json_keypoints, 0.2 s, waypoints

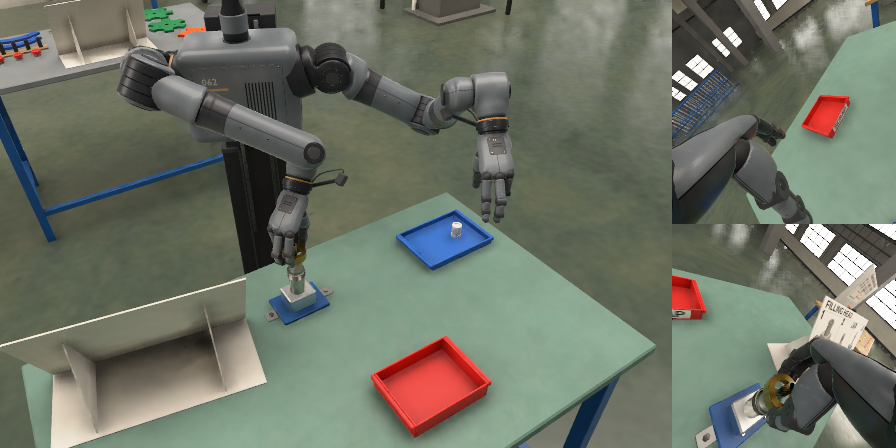R 457 112 164, 1 0 -100, 86 -51 1, 45, tips 16 14 123, 26 76 125, 6 76 125, -14 43 56. L 462 519 283, 1 1 -100, -100 0 -1, 96, tips 17 13 122, 29 -106 123, 6 -107 125, -13 -40 67. Base. Camera 1374 169 960, -78 3 -62, 6 100 -3
{"right": {"points": [456.3, 112.8, 284.5, 428.8, 129.0, 164.3, 485.1, 96.0, 164.7], "thumb": [16.3, 14.2, 123.5], "index": [26.2, 76.1, 125.0], "middle": [5.6, 76.0, 124.7], "ring": [-13.6, 42.9, 56.1]}, "left": {"points": [461.5, 517.7, 403.3, 404.4, 519.1, 282.9, 520.4, 518.7, 283.7], "thumb": [16.9, 13.0, 121.8], "index": [29.1, -106.0, 123.5], "middle": [5.6, -106.9, 124.6], "ring": [-13.1, -40.3, 66.7]}, "base": [0.0, 0.0, 0.000]}

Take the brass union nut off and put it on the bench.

{"right": {"points": [452.8, 117.1, 330.0, 431.5, 128.4, 209.9, 475.6, 104.9, 210.2], "thumb": [19.7, 45.7, 116.0], "index": [25.2, 60.5, 121.5], "middle": [5.6, 59.0, 119.7], "ring": [-13.4, 42.5, 56.5]}, "left": {"points": [461.0, 517.7, 403.5, 403.9, 519.2, 283.1, 519.9, 518.8, 283.9], "thumb": [16.9, 12.7, 121.9], "ring": [-12.9, -40.3, 66.6]}}
